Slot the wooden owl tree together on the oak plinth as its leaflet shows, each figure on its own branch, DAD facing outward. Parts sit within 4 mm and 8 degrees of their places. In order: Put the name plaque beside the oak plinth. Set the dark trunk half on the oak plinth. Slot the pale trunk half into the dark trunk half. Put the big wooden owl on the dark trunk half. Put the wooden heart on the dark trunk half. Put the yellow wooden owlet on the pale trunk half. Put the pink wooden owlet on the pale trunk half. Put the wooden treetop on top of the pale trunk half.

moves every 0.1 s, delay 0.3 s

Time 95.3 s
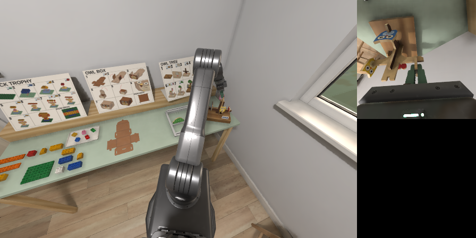C547 R586639441540591492519500598006e527545370

R499500499
hold
R499500499500500500524
hold
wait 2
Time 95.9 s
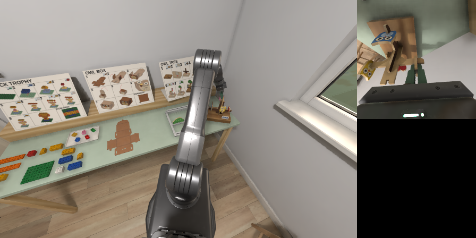C547 R586640441540591492519500598006e527546371

R500497499
R500489499
R499480499
R495474497500499500500
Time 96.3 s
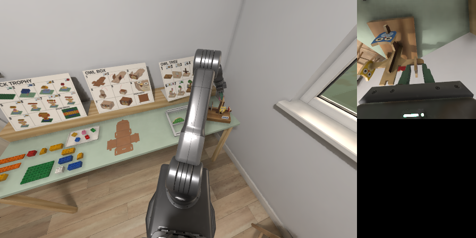C547 R586641441540591492519500598030e527546371

R489474495500498500500
R476479489500496500500
R464487484500494500500
R456494480500492500500
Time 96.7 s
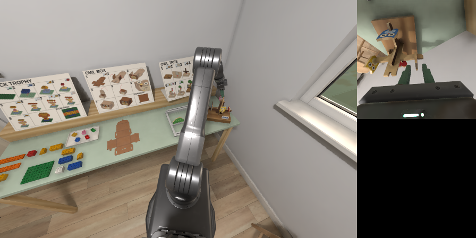C547 R585634440540591493519500598030e526543368

R453500479500492500500
R452504479500492501500
R453506480500492501500
R454507480500492501500
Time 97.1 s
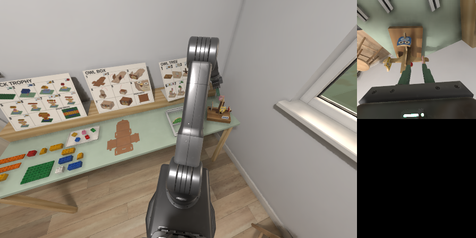C547 R571628435540591496510500600030e518533360

R453509479500492501500
R453510479500491501500
R454511479499491500500
R455512480499492500500
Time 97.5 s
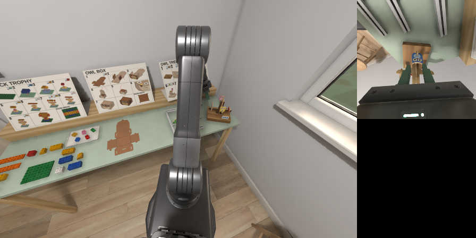C547 R551630426540592501498500600030e509525352

R455514480500492501500
R455515480500492501500
R455516480500492501500
R456518481500492501500
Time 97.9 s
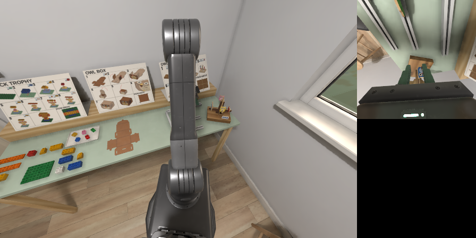C547 R531635418540592506485500599030e500521346

R459520482500493501500
R468521485500494501500
R478520489500496501500
R489517494
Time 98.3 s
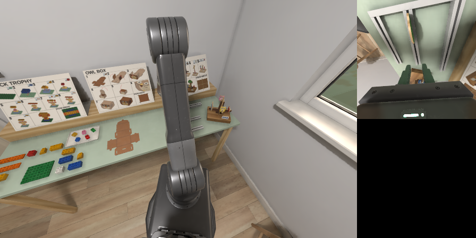C547 R512643410538592511473500596030e491520343

R497513498
R501508499
R501503499
hold
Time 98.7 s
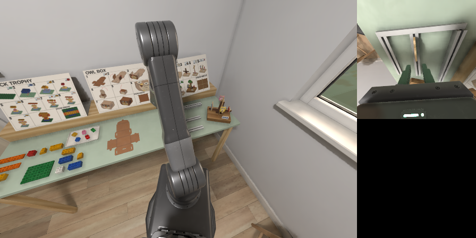C547 R501651405537592513467500594030e485522345

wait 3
R501499499
R502499499
hold
hold
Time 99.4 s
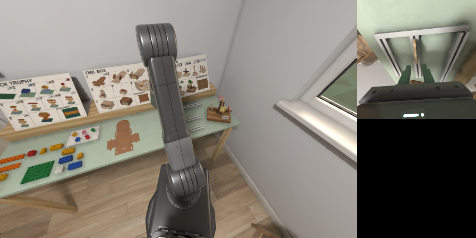C547 R501654405537592513467500594030e484524347

hold
R501507499
R501516499
R501522500
R501523499
